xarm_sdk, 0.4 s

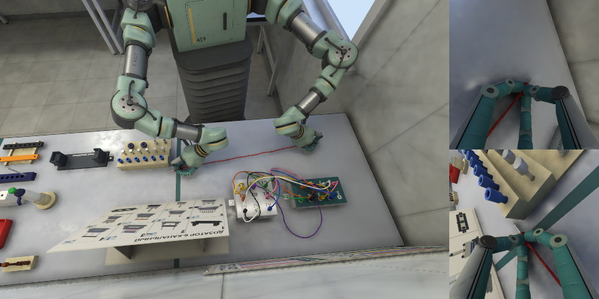R 477 -256 14, 0 -71 -71, 0 71 -71, 3, tips 0 -7 141, 11 2 143, -11 2 143. L 521 329 14, 12 70 -70, 12 69 71, 3, tips 0 6 140, 11 -2 143, -11 -2 143. Base. Camera 819 -153 777, -44 12 -89, 28 96 0
right.set_servo_cartesian([477.4, -256.1, 14.3, -135.1, -0.2, 179.8])
right.set_gripper_position(20)
right.move_thumb(0.0, -6.7, 140.6)
right.move_index(11.2, 2.2, 142.8)
right.move_middle(-10.8, 2.1, 142.9)
left.set_servo_cartesian([521.4, 329.0, 14.3, 134.8, 0.1, 170.2])
left.set_gripper_position(19)
left.move_thumb(0.0, 6.4, 140.5)
left.move_index(11.0, -2.1, 143.0)
left.move_middle(-11.0, -2.1, 142.9)
base.move(0.0, 0.0, 0.0)

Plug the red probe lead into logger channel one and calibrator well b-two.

right.set_servo_cartesian([478.9, -250.6, 29.9, -135.1, -0.3, 179.8])
right.set_gripper_position(19)
right.move_thumb(0.0, 1.9, 135.7)
right.move_index(-12.8, -4.8, 126.8)
right.move_middle(12.7, -5.4, 127.3)
left.set_servo_cartesian([522.4, 325.4, 28.6, 135.1, 0.0, 170.2])
left.set_gripper_position(16)
left.move_thumb(0.0, -1.2, 136.6)
left.move_index(-13.0, 5.0, 127.0)
left.move_middle(12.5, 5.0, 126.9)
base.move(0.0, -0.1, 0.0)
